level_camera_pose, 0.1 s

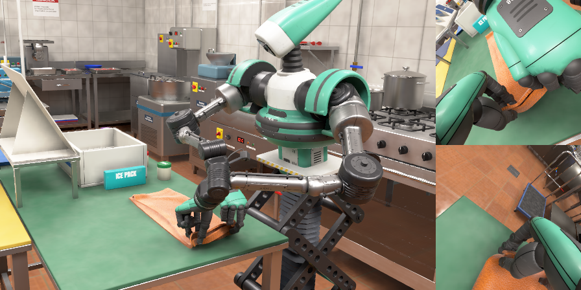R 59 519 1150, -3 100 5, 56 5 -83, 1, tips 14 31 125, 24 47 125, 6 48 124, -9 40 58, -21 40 52. L -37 519 1091, -2 100 4, 54 5 -84, 2, tips 14 -35 125, 23 -51 126, 3 -52 123, -10 -41 57, -21 -41 52. Base. Camera 548, 1 24 97, 100 -3 0
R515630538497600505556505417001t500500500i500500500m500500500r500500500l500500500 L491630523498600504554505416002t500500500i500500500m500500500r500500500l500500500 B500500500

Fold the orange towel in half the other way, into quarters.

R512621542499600503556504417000t505537484i494484492m498486492r499501499l500501499 L487621528499600503554503416000t505463482i496518491m501512493l500499499
